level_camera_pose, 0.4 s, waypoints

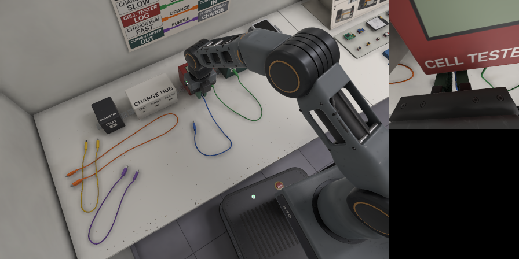R 12 746 500, 1 100 -1, 87 0 49, 11. Base. Camera 793, -1 90 43, 100 1 0
R503686375501600499587500549011 B500500500

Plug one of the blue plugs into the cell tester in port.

R502687377501600500588500548001
